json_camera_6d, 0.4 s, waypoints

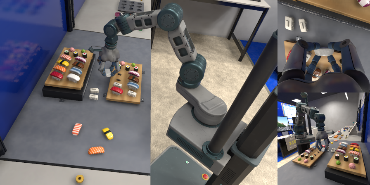R -173 -119 1260, -18 72 67, 54 -50 68, 42, tips 0 -29 157, 31 0 157, 0 32 157, -32 0 157. Base. Camera 1660, 13 -73 -67
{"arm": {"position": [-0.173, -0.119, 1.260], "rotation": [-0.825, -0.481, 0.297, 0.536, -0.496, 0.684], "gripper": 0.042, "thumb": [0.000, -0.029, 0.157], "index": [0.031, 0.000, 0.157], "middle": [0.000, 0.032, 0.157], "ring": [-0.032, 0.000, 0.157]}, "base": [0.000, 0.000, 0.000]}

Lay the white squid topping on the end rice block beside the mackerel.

{"arm": {"position": [-0.114, -0.089, 1.223], "rotation": [-0.979, -0.206, -0.015, 0.122, -0.636, 0.762], "gripper": 0.027, "thumb": [0.000, -0.021, 0.154], "index": [0.019, 0.000, 0.153], "middle": [0.000, 0.019, 0.153], "ring": [-0.020, 0.000, 0.152]}, "base": [0.000, 0.000, 0.000]}
